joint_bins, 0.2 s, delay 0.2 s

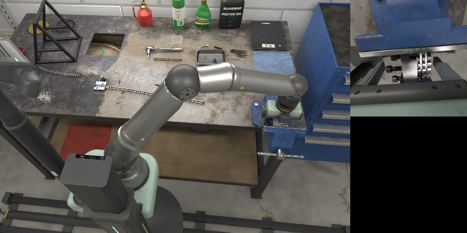R joints 67 33 -6 80 4 68 -74, 226 -555 76, 0 0 -100, 0 -100 0, 104. Torso joints 410. Base. Camera -382 -278 977, 56 10 -82, 11 -99 -4

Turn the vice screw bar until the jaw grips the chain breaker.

129 123 128 116 128 146 128 241 128 128 128 128
